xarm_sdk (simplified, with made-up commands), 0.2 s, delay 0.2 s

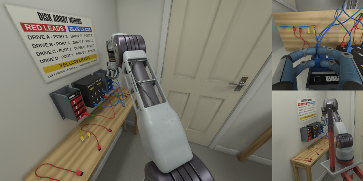R 978 -214 1080, 8 4 -100, -50 87 0, 1, tips 19 -10 129, 18 7 129, -18 13 130, -18 -15 130. Base. Camera 276 132 1414, 65 -56 -51, -65 -76 0
arm.set_servo_cartesian([978.3, -214.0, 1079.7, -179.9, 5.2, -150.2])
arm.set_gripper_position(5)
arm.move_thumb(18.9, -10.2, 129.1)
arm.move_index(18.4, 6.6, 128.9)
arm.move_middle(-18.4, 13.2, 129.7)
arm.move_ring(-18.4, -14.8, 130.2)
base.move(0.0, 0.0, 0.0)

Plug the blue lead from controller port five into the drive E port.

arm.set_servo_cartesian([979.0, -212.9, 1079.3, -180.0, 5.2, -150.2])
arm.set_gripper_position(142)
arm.move_thumb(18.4, -18.2, 130.2)
arm.move_index(18.4, 18.8, 130.3)
arm.move_middle(-18.4, 18.1, 130.9)
arm.move_ring(-18.4, -18.3, 130.4)
